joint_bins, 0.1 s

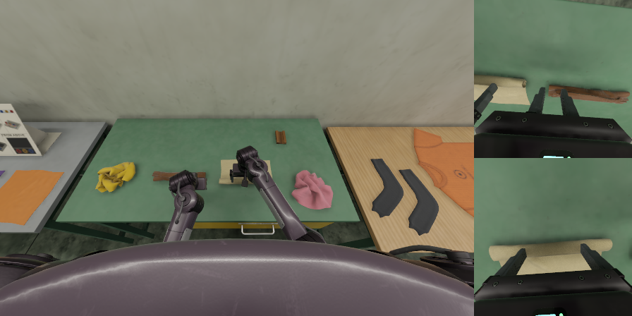R joints 10 -5 -24 80 -3 -91 27, 471 -38 932, 0 0 -100, 0 100 0, 110. L joints -18 -3 -14 113 39 -71 -28, 425 178 974, 37 0 -93, -1 100 0, 30. Torso joints 944. Base. Head 0 56. Camera 126 1 1643, 56 0 -83, 0 -100 0

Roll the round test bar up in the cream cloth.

128 128 128 126 128 130 128 255 128 128 128 128 128 128 128 71 128 128 128 128 128 128
